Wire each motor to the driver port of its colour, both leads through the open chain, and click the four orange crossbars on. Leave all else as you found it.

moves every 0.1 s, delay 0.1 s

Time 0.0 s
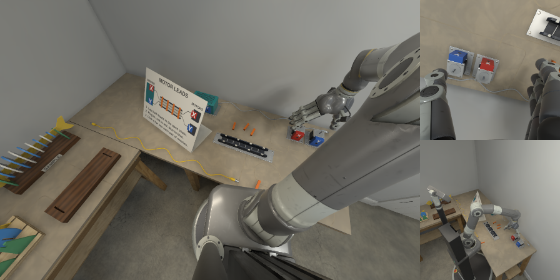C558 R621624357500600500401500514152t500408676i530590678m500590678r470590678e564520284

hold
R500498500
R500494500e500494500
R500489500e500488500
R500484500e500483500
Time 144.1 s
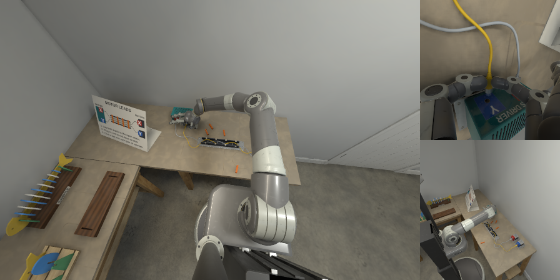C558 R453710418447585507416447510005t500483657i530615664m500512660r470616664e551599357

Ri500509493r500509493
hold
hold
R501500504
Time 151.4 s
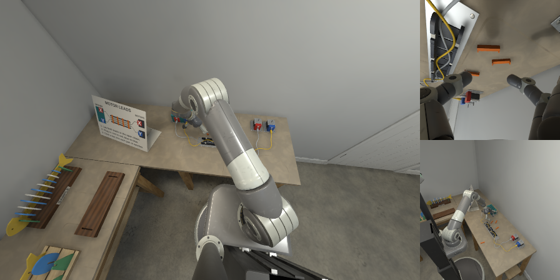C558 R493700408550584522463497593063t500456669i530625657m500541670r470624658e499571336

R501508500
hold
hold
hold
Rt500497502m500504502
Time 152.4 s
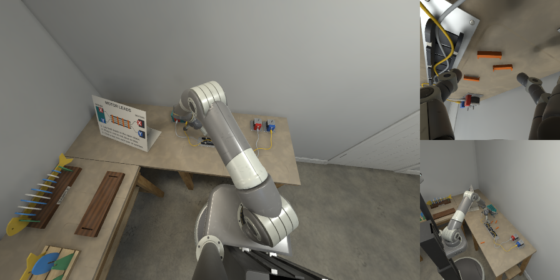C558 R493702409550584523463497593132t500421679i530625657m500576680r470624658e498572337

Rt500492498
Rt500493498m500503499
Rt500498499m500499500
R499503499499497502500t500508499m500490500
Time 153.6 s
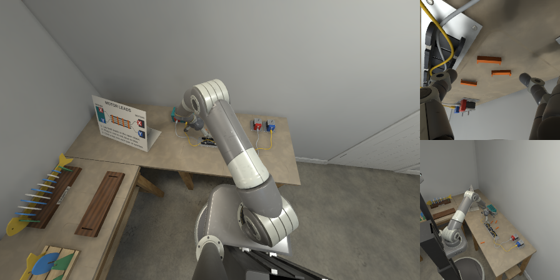C558 R492704408544586524457496590112t500428676i530625657m500563678r470624658e500571337

Rt500508500m500488500
Rt500509500m500488500
Rt500509500m500488500
Rt500510500m500495500
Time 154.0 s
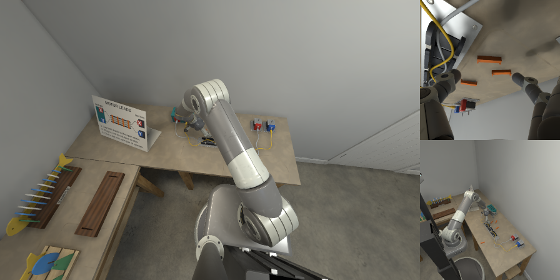C558 R492704408544586524457496590090t500436676i530625657m500549678r470624658e501571337

Rt500510500m500495500
Rt500510500m500496500
Rt500510500
Rt500512500
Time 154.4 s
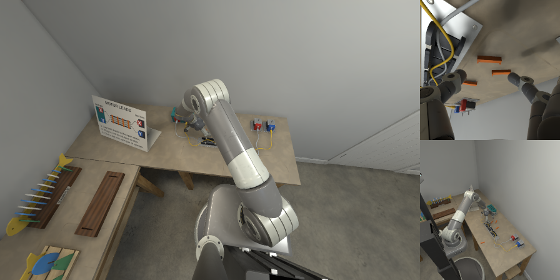C558 R492704408544586524457496590073t500447676i530625657m500543678r470624658e500571337

Rt500506500i500498501m500490499r500499500
Ri500499500m500499500r500501499
R501500501t500504499m500495499r500501499
R507502510500498498500t500503500i500502499m500504500
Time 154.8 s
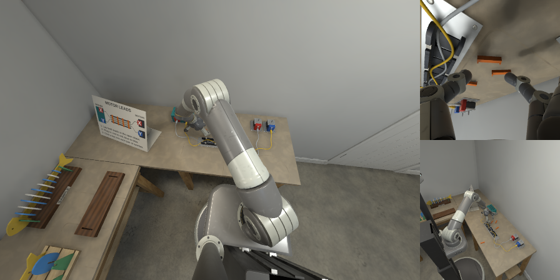C558 R492704408544586524457496590060t500454676i530623658m500537678r470621660e501571337

R514504521501496497500r500504496
R518506528502495496500m500504501
R519508529503495495500
R512511519503496497500r500504496
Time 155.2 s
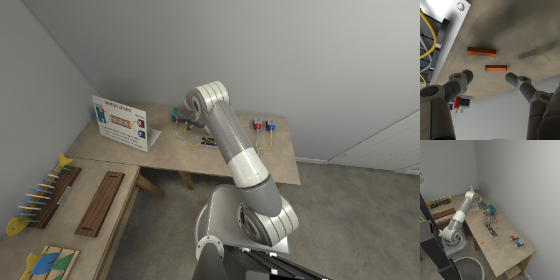C558 R499706418547583528452497588061t500457676i530625657m500540678r470622660e501577341

R505514508r500503497
R501515502
R500514500
R499508500
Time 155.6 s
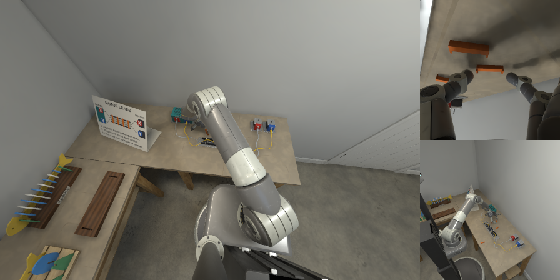C558 R501712422548582531450496586061t500457676i530625657m500541678r470621660e500582342

R500505499500500500500r500503497
hold
hold
Rt500504501m500496500r500505496
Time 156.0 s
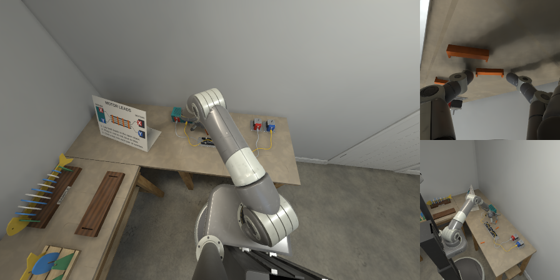C558 R501713422549582531450498586061t500457675i530625657m500541678r470620662e500583343

Rt500506501m500494500
Rt500503500i500498502m500495499r500504497
Rt500506499i500494505m500492498r500498502
Rt500507499i500493506m500493498r500494505
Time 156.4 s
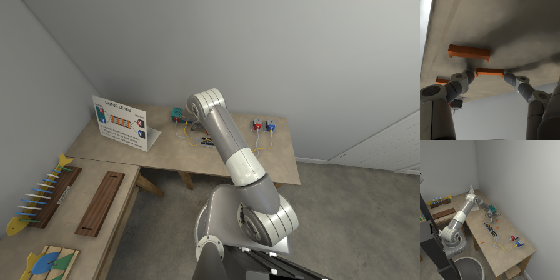C558 R501713422549582530450498587053t500459676i530623659m500535677r470622659e500583343

Ri500492506m500494499r500492507
Ri500492506r500492506
Ri500492506
Ri500492505r500497502
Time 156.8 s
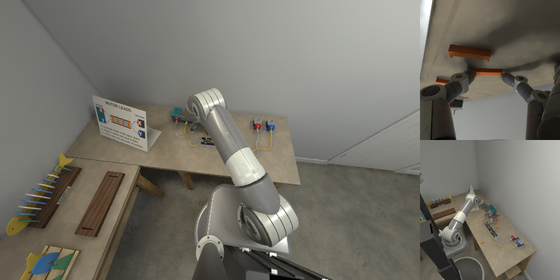C558 R501713421549582530450498587050t500459676i530614666m500532677r470611668e500583343

Rt500507499i500492505
R499504501i500493505r500502498
Ri500492505
hold
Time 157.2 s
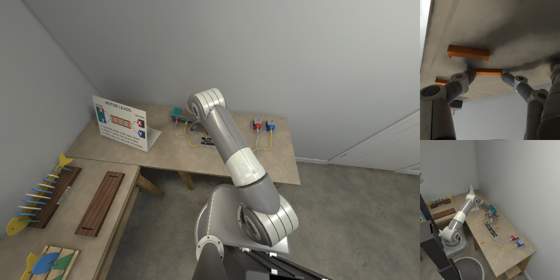C558 R501713422549582531450497586049t500460675i530610668m500532677r470606671e500583343

R500503500i500495503
R501500500i500494503m500496499
R502496500499501502500i500494503
R505494501496503507500i500494503m500494499
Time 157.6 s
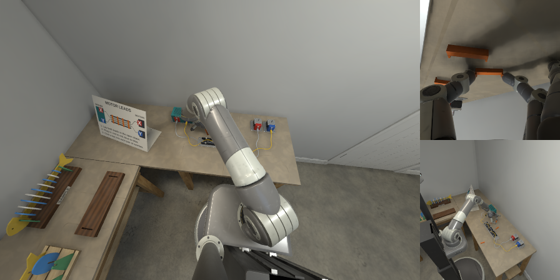C558 R501712421547583531450496587049t500462675i530605671m500534677r470605672e501581342

R507496503493505512500i500495503
R510497505492506516500
R511498505492507519500
R511498505492508520500
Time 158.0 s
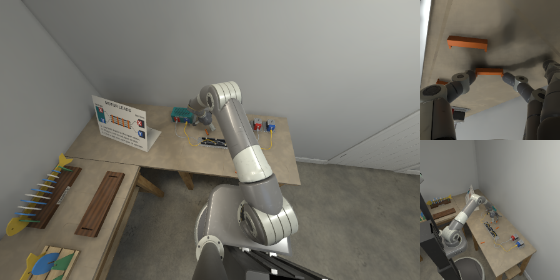C558 R504711423530594518459496591048t500462675i530601674m500534677r470605672e518578348

R512498505492508521500
R512499506492508521500
R512499506493508521500e561512509
R511500505494508522500e561515506
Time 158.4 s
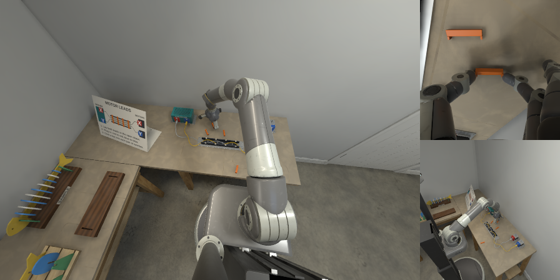C558 R508711425502600504471496596048t500462675i530600674m500534677r470605672e542580353

R512500505495508522500
R512500504495508522500
R512500504496508522500
R512500504497507523500
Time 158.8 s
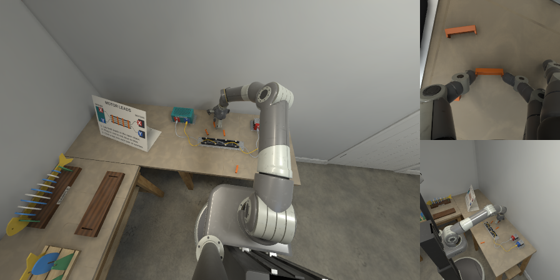C558 R513711426471596499484496599048t500462675i530600674m500534677r470605672e565588353

R511501504497507522500
R511501504498507520500
R508503502499506517500
R506505502499504511500
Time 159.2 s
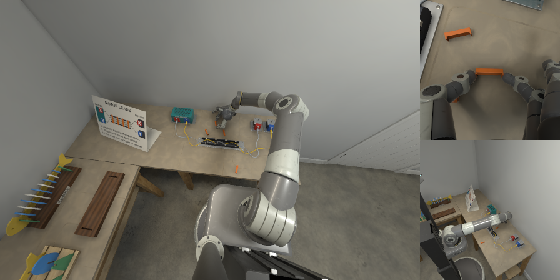C558 R516711428445583500495497600048t500462675i530600674m500534677r470605672e582600350

R502507501500502505500
R500506500
hold
hold
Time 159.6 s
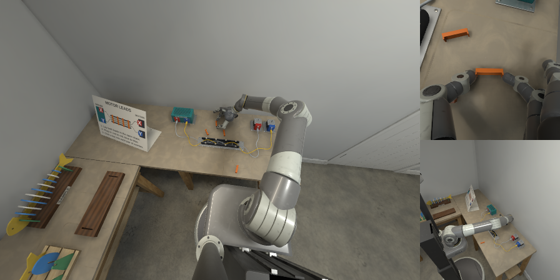C558 R517712429441581502497495600048t500462675i530600674m500534677r470605672e585603349

Rt500502500m500496499r500501500
Rt500500501m500499500
Rt500498500m500502500
R500504499t500497500m500503500r500498501
Rt500495500m500504500r500497502
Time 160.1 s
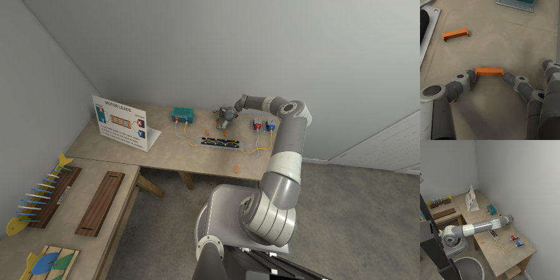C558 R517712429441581502497495600051t500462676i530600674m500535678r470607671e585603349

Rt500494500i500502499m500505500r500501500
Rt500494500m500504500r500500501
Rt500494500r500499501
Rt500494500m500501500r500499500
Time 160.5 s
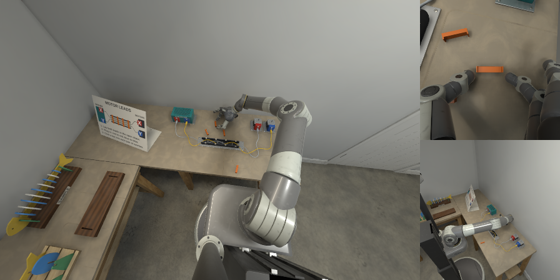C558 R517712429441581502497495600058t500458675i530601673m500540678r470607671e585603349

hold
Rr500501499
Rt500497501
hold
Rr500503498
Rt500498501
Rt500500499i500513492r500510493
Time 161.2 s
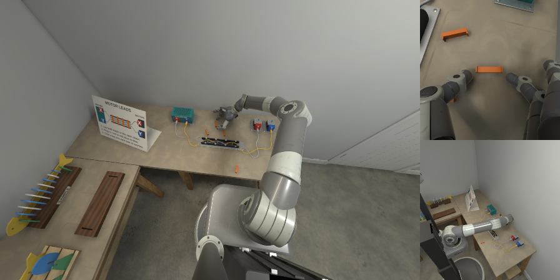C558 R517712429441581502497495600062t500455675i530602673m500540678r470605672e585603349

R500504498498500500500r500510493
Ri500513492r500510493
Rt500499500i500512491r500510492
Rt500499501i500509492r500511491
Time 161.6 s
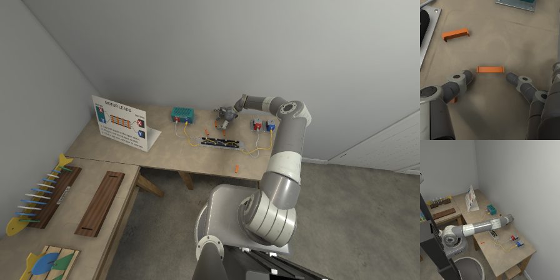C558 R517713428441581501497496600061t500456674i530617664m500540678r470614666e584603349

Rr500509492
Ri500505496r500505496
Ri500505496r500502499
Ri500505496
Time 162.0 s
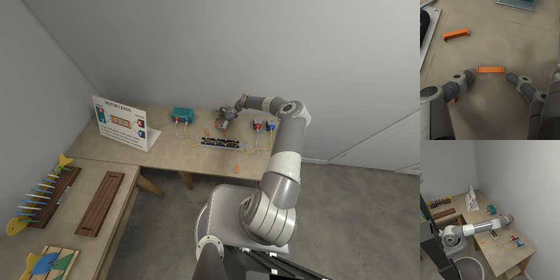C558 R517713428441581501497497600061t500456675i530621660m500540678r470619662e584603349

Ri500504496
Ri500503497r500497503
Ri500504496r500495504
hold
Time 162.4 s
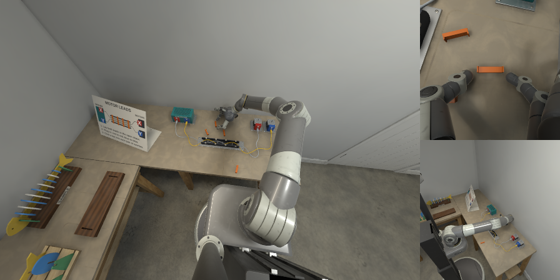C558 R517713428441581501497497600061t500456675i530623658m500540678r470617663e584603349

R498502500501499501500i500501499r500499501
R495501501500498503500i500501499r500499501
R493502501500498504500r500499501
R492503501500499504500i500501499r500500501
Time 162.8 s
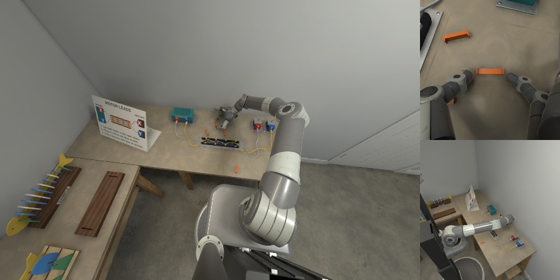C558 R515713429438578499495497600062t500456675i530623659m500540678r470616665e584606349

R494504500500500503500r500501499
Rr500503497
Rr500504497
R499504499500499500500
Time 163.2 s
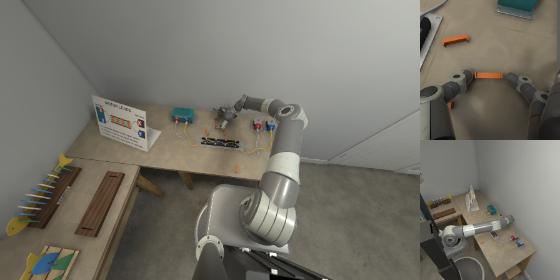C558 R514713429436577499495497600062t500455675i530622659m500540678r470615665e584608350

Ri500501499
R499504499r500503498
R499504499501501499500r500501500
R498503498503502496500
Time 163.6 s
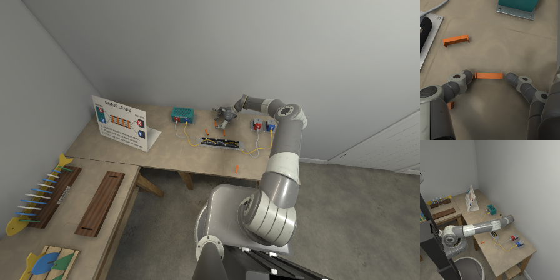C558 R514713429436577499495497600061t500456675i530621660m500540678r470618663e584608350

R498503498503502495500i500501499r500499500
Rr500499501
Rr500499501
Rt500499500i500501499r500499501
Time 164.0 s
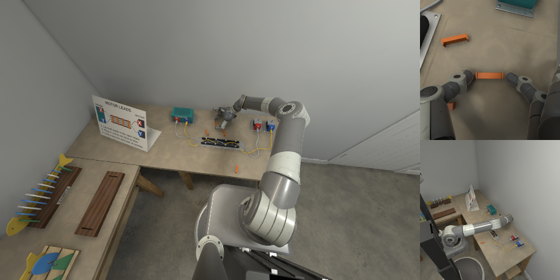C558 R514712429439579501496495600061t500456675i530619662m500540678r470618663e584604349

hold
R499503500r500499501
R500500500500499499500i500502499r500499501
R500499500i500502499
R500499501500499500500r500499500
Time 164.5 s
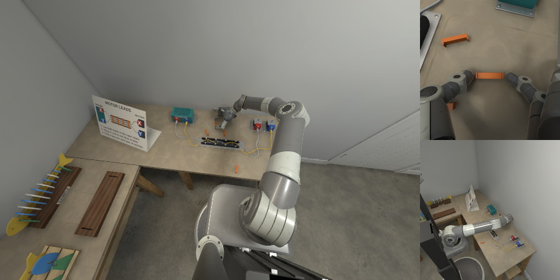C558 R514712428440580500496496600061t500456675i530619662m500540678r470616665e583604349

R501499500i500501499r500504497
Ri500501499r500502498
Rr500502499
Rt500502501i500502499m500498501r500502499
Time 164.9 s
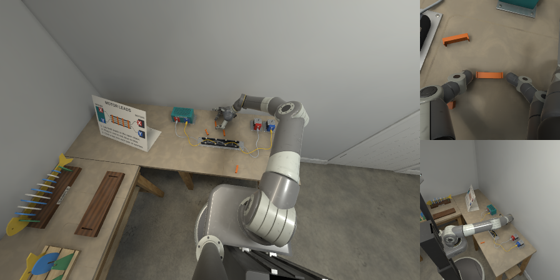C558 R514712428439580500495496600061t500456675i530618663m500540678r470615665e583604350

Rr500502499
hold
Rt500503501i500502499m500497500r500501499
Rt500504501i500503497m500497500
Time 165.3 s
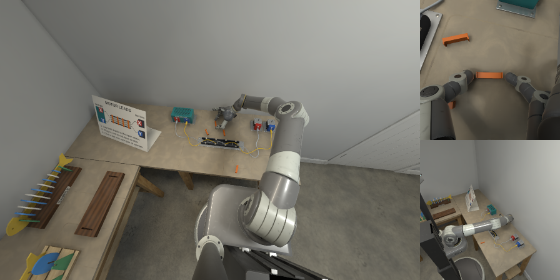C558 R514712429440580500495496600058t500457676i530619662m500539678r470615665e583604350

Rt500503500m500496500r500502498
Rr500503498
Rt500502500i500502499m500497500r500503497
Rt500501500i500502499m500497500r500504497
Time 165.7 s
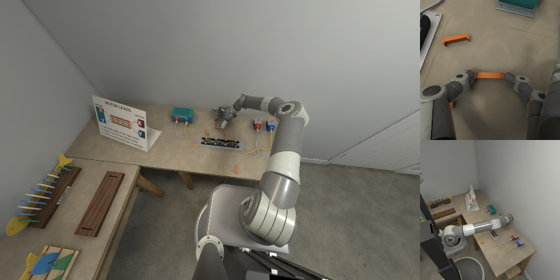C558 R514712429440580500495496600051t500461676i530617663m500535678r470618663e583604350

hold
Ri500501499m500496499r500504497
Rr500501499
Rt500502499r500501499
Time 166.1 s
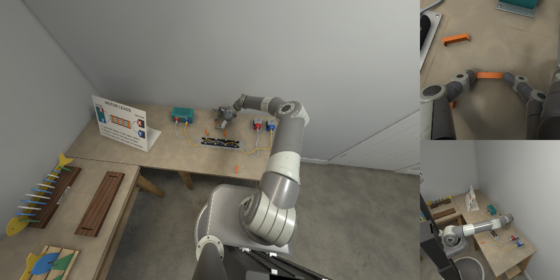C558 R514712429440580500495496600050t500461676i530618663m500534678r470622659e583604350

R499498500500500498500i500502499r500501499
R499494500500500495500t500503499
R498493499501500489500t500503499r500501499
R497496499501500482500
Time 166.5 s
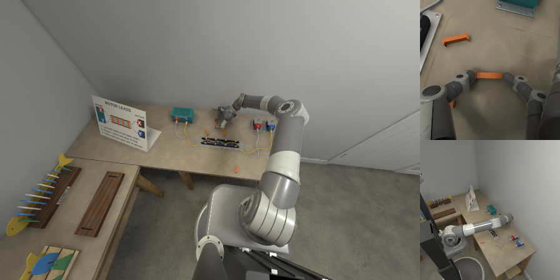C558 R514711428444583500495496600049t500461676i530618663m500533678r470623659e580598350

R495497499501500477500
R494498500502500475500
R495498500502500474500
R495498500502500474500e437479502
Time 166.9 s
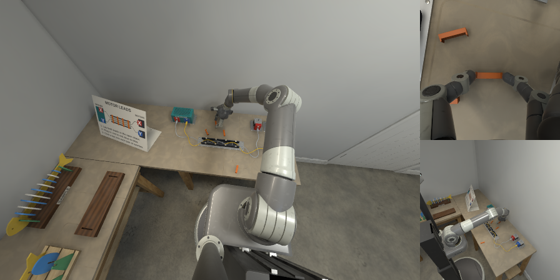C558 R513710428474597502494496600049t500462675i530619662m500534678r470623658e557584353

R495499500502499474500e437488500
R495500500502499474500e436496498
R495500500502500474500
R495500500502500473500
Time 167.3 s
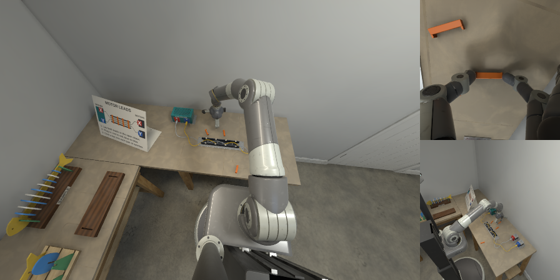C558 R512710428511599505492496600049t500462675i530619662m500534678r470623658e531582352

R495501500502500474500
R494502500502500476500
R496504499502499480500
R498507499501499487500
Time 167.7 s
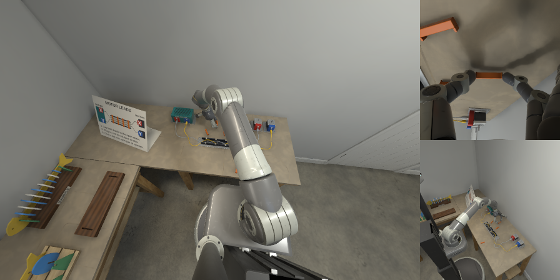C558 R510711428545589508491496599049t500462675i530619662m500534678r470623658e510592349

R500506500501500494500
hold
R500500500
hold
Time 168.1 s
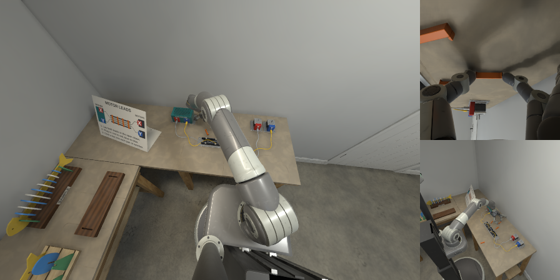C558 R510712428552585509490496599049t500462675i530619662m500534678r470623658e506595349

hold
Rt500495500i500504497m500503500r500502498
Rt500494501
Rt500494501m500503500r500503498
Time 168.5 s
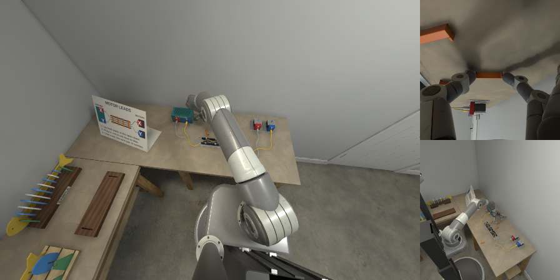C558 R510712428552585509490496599051t500460675i530621660m500535678r470624657e506595349

Rt500494500i500501499m500503500
Ri500501499m500503500
Rt500496500m500503500r500501499
Rt500499500m500503500r500501499
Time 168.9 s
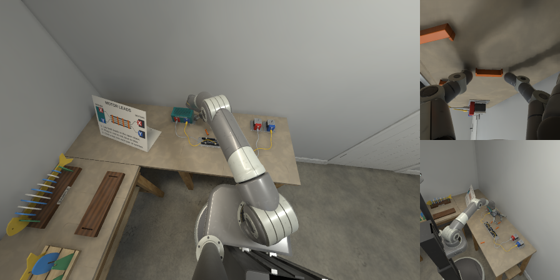C558 R510712428552585509490496599062t500454676i530623658m500538678r470626656e506595349

Ri500501499
Ri500501499r500501499
hold
Ri500502498
hold
R500500500500500501500
R502499500499500505500
R504498500498501511500
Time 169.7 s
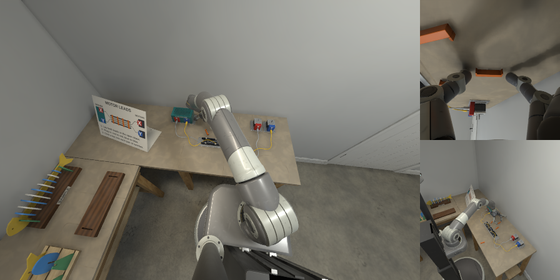C558 R510712428551586509490496599064t500453676i530626656m500540678r470626656e508594350

R505497500498502518500
R506496500498502522500
R506496501498502524500
R505498501498501525500
